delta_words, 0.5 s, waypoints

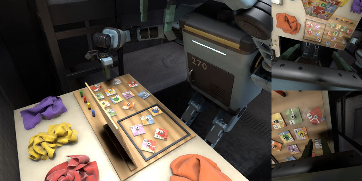R -166 542 861, 2 100 1, -52 0 85, 28. L 61 159 558, 0 100 0, -54 0 84, 110. Base. Camera 637, 0 61 79, 100 -1 0

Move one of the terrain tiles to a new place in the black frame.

R left 47 down 32 near 99 tipaway 0 L right 1 B500500500
